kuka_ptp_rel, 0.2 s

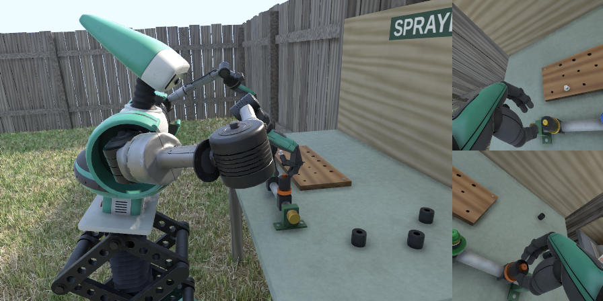R joints 115 45 -89 129 -114 92 -90, 459 -81 145, 1 0 -100, 99 -12 1, 24, tips 15 27 125, 24 67 126, 7 66 126, -10 40 66, -22 39 59. L joints 123 96 -86 113 75 -85 37, 459 476 213, 0 -1 -100, -92 -38 0, 30, tips 15 -24 124, 24 -69 126, 6 -69 126, -10 -40 66, -22 -39 60. Torso joints 179. Base. Camera 217 -891 485, 9 95 -31, 99 -11 -5

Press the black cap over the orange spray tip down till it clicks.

R: GRIP(16.6)
L: GRIP(29.7)
